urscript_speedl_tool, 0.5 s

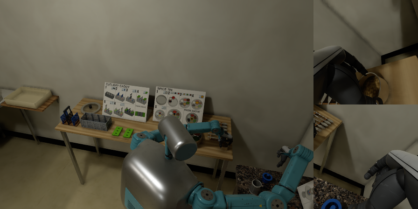R 678 971 781, -16 98 8, 44 0 90, 39, tips 15 9 124, 15 84 126, 6 44 74. L 480 1153 1072, 0 100 0, -97 0 -26, 33, tips 15 -14 124, 15 -80 125, 6 -43 70. Base. Camera 1194, -1 59 81, 100 2 0

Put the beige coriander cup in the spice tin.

speedl(in_tool([0.000, 0.000, 0.000, 0.00, 0.00, 0.00]), a=5) # right
rq_move(150) # right
set_thumb([0.000, 0.000, 0.000]) # right
set_index([0.000, 0.000, 0.000]) # right
set_middle([0.000, 0.000, 0.000]) # right
speedl(in_tool([-0.041, 0.079, -0.150, 0.00, 0.02, 0.28]), a=5) # left
rq_move(208) # left
set_thumb([-0.001, -0.003, 0.000]) # left
set_index([0.000, 0.002, 0.000]) # left
set_middle([0.000, 0.000, -0.009]) # left
set_base([0.000, 0.000, 0.000])
